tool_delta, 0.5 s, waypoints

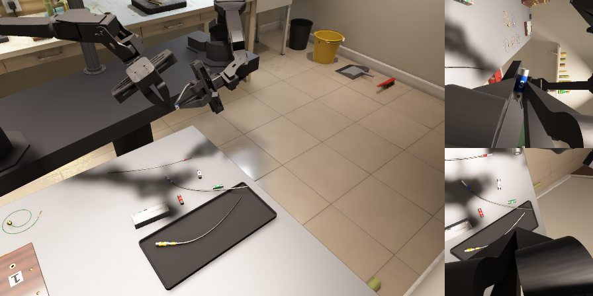R -119 404 589, 48 88 -2, 78 -42 46, 0. L -109 461 686, -82 27 -50, -40 -90 16, 9. Camera 659, 1 67 74, 100 -1 0

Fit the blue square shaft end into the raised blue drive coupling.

R501496510504502497517 L499503499501504499496
